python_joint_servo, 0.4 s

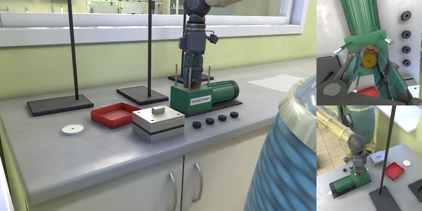R joints 154 36 26 104 -45 -70 150, 698 -302 118, 1 0 -100, -87 48 0, 32. Torso joints 447. Camera 33 302 320, 77 -54 -32, -57 -82 2
arm.servo_j([2.688, 0.633, 0.448, 1.814, -0.789, -1.223, 2.612])
arm.gripper.move(0.032)
torso.move(0.447)

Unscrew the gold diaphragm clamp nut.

arm.servo_j([2.679, 0.649, 0.470, 1.812, -0.803, -1.238, 2.518])
arm.gripper.move(0.000)
torso.move(0.445)
